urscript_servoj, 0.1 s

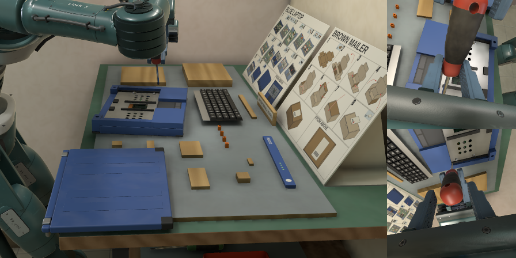R joints 85 43 -73 124 -90 69 8, 389 -25 236, 17 55 -82, -96 28 -1, 48. L joints 83 44 -89 105 -56 55 -58, 404 23 170, -20 -73 -65, -96 27 0, 26. Torso joints 414. Base. Camera 151 -1304 506, 25 90 -37, 97 -25 3
servoj([1.4830, 0.7439, -1.2686, 2.1648, -1.5783, 1.2009, 0.1358]) # right
rq_move(144) # right
servoj([1.4444, 0.7679, -1.5522, 1.8402, -0.9756, 0.9561, -1.0158]) # left
rq_move(194) # left
set_torso([0.414])
set_base([0.000, 0.000, 0.0000])

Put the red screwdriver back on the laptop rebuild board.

servoj([1.5047, 0.8650, -1.1975, 2.2095, -1.4598, 1.2438, 0.0685]) # right
servoj([1.4692, 0.7809, -1.5680, 1.8414, -0.9770, 0.9799, -0.9557]) # left
rq_move(225) # left
set_base([0.000, 0.000, 0.0001])
